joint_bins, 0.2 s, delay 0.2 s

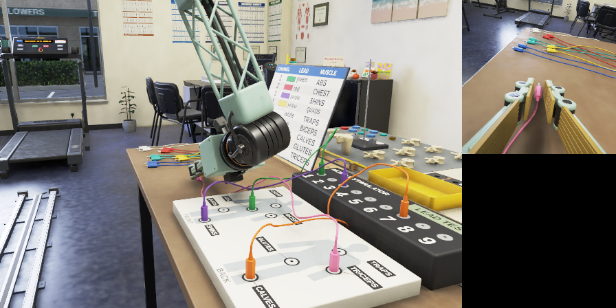R joints 33 70 86 44 80 18, 714 -161 810, -12 89 -44, 99 13 0, 21. Torso joints 164. Base. Camera 454 -1122 1117, 33 91 -25, 94 -34 0

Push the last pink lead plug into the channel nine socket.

128 128 128 128 128 128 30 128 128 128 128
